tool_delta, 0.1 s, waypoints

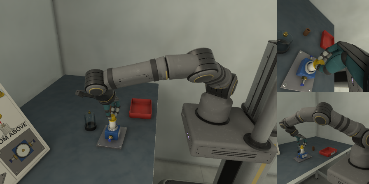R -84 412 585, -2 100 0, 41 1 91, 12, tips 12 26 104, 18 49 104, 4 52 105. Base. Camera 1371, 2 46 89, 100 -5 0

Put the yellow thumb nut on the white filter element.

R498500500499498524506t501497500i500504500m500504500 B501501500
